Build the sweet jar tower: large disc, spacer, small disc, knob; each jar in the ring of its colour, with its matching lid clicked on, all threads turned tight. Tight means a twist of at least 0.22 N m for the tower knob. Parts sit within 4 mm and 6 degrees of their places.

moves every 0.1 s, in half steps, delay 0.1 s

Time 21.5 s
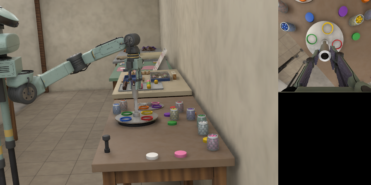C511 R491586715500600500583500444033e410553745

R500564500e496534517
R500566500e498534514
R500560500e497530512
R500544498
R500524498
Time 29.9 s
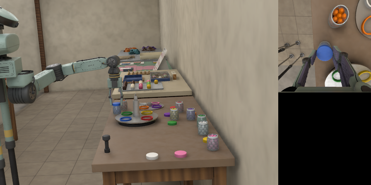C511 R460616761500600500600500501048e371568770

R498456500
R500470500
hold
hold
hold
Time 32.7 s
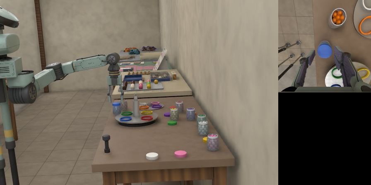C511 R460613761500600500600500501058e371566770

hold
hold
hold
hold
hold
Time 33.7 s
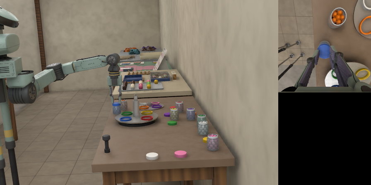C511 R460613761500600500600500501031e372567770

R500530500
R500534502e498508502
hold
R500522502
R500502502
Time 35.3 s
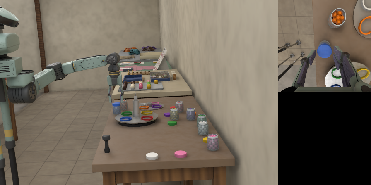C511 R460613761500600500600500501058e372566770

hold
hold
R500508500
R500522500
R500526500
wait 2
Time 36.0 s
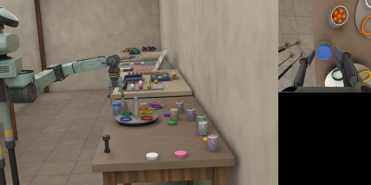C511 R460616761500600500600500501060e371568770

hold
R500500500500500500460
R500500500500500500460
R500500500500500500460
R500500500500500500460
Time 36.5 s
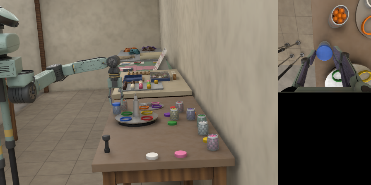C511 R460616761500600500600500501049e371568770

R500500500500500500490
R500500500500500500490
R500494500500500500490
R500482500
R500470500e502478496
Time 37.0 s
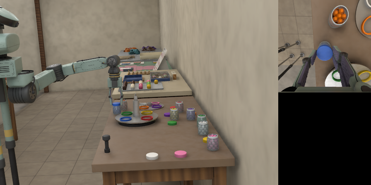C511 R460615761500600500600500501048e371568770

R500466500
R500470500
R500484500
hold
hold
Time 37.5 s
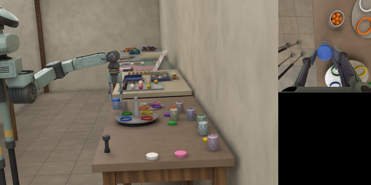C511 R460609761500600500600500501048e372564770

R504496485
R508490467
R515482440
R521478419e535482486
R525480406e542478481
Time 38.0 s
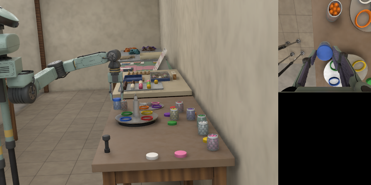C511 R463607752500600500600500501048e374564769

R527482404e546480479
R527488400e554488476
R527492400e553490474
R527496400e553492472
R527498400e557492467
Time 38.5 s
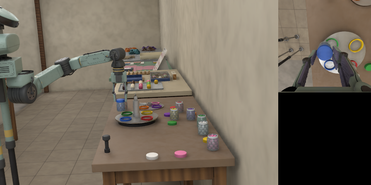C511 R470603726500600500600500501048e387559763

R527500400e558490463
R525506404e554496463
R519514425e543502471
R512524450
R507526477
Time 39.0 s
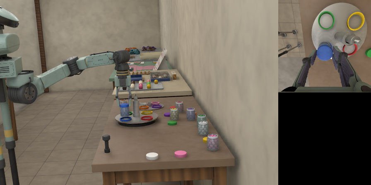C511 R476605703500600500600500501048e401558754

R503524494
R500514500
R498506500500502500500
hold
hold
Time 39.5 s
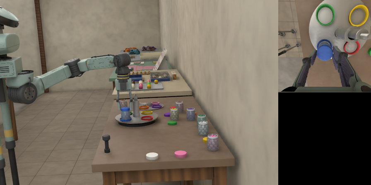C511 R476609701500600500600500500048e403560753

R500504500500500500515
hold
hold
hold
hold
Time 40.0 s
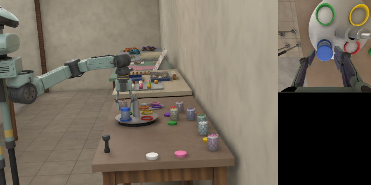C511 R476610701500600500600500500062e403560753

hold
R500496502
R500484502
R500470500
R500462498
R500462500e501476492
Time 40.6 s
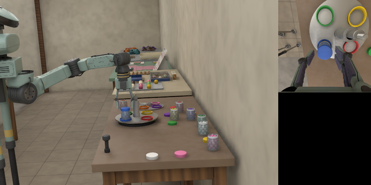C511 R476607701500600500600500500063e403559753

R500476500
hold
hold
hold
B501500500
B507500497
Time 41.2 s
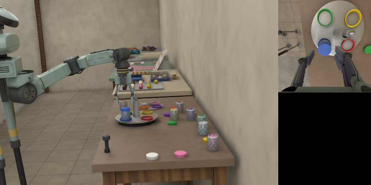C511 R476601701500600500600500500063e403556752

B518499492
B531498487
B543496483
B553495479
B560495475
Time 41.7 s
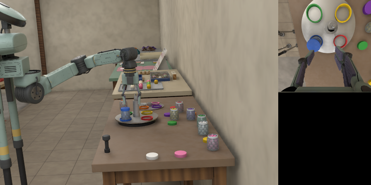C511 R489601696500600500600500497063e417556749

B565495473
B565495473
B562495475
B557495477
B550496479
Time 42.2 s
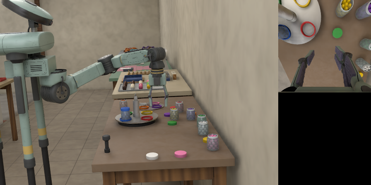C511 R523602680500600500599500487063e457556739

B539497484
B527498488
B514499494
hold
hold
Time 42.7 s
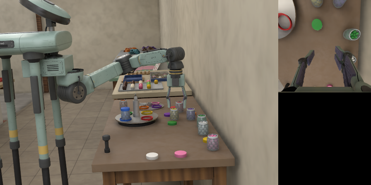C511 R542602669500600500598500482063e479556732

hold
hold
hold
hold
R500502502500498500500
R498510516500486500500
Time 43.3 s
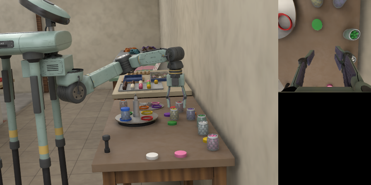C511 R542601669500600500598500482063e479556732

R494522535500472500500
R489538560500466500500
R485552578500466500500e454520552
R484562588500464500500e448524554
R485564582500466500500e451528548
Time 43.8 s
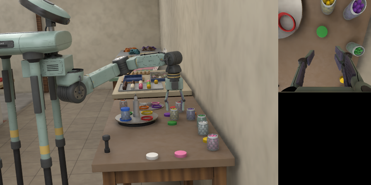C511 R540609681500600500600500504063e473559740

R490556555500480500500e468526532
R495544529
R499524508
hold
hold
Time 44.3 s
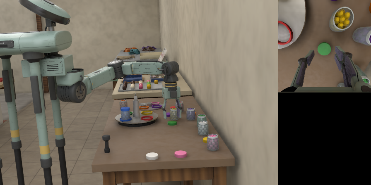C511 R538622693500600500598500520063e465565747

hold
R500516502
R498532502
R498536502
R500528500
